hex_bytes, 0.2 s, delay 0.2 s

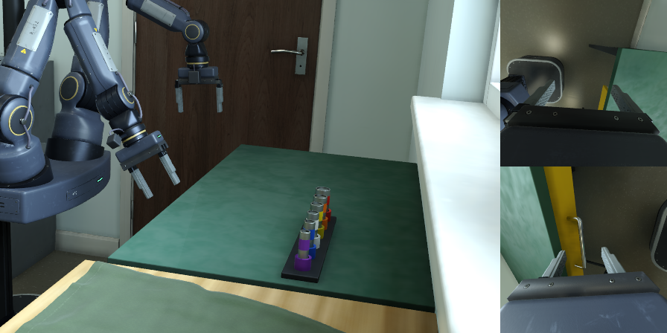R -184 436 1458, 52 85 -12, -82 53 18, 68. L -130 315 1884, 10 100 -2, 97 -10 -22, 110. Base. Camera 1206, 2 25 97, 100 -6 0

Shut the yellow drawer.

8BF7F872777C80F7F434C7F98007FE800800800009800800800
